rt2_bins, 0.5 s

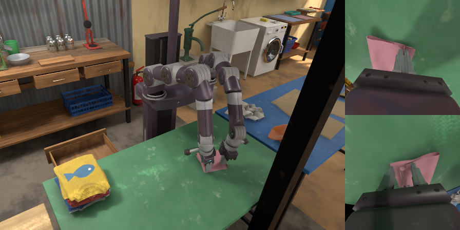R 440 -119 828, -10 27 -96, -93 33 18, 44. L 473 -27 828, -19 3 -98, 91 -38 -19, 2. Base. Camera 1043 -834 1709, -66 52 -55, 59 81 6

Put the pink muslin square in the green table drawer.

0 130 126 145 129 122 128 135 128 128 128 110 135 129 255 128 128 128
